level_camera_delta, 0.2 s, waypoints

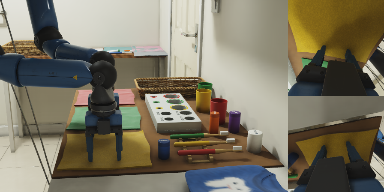R -107 424 904, 0 100 0, -99 0 -11, 66. L -126 425 1083, 0 100 0, -99 0 -11, 66. Base. Camera 447, 0 27 96, 100 0 0

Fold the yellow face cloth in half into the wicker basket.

R500501500 L500505500501499500500 B500500500
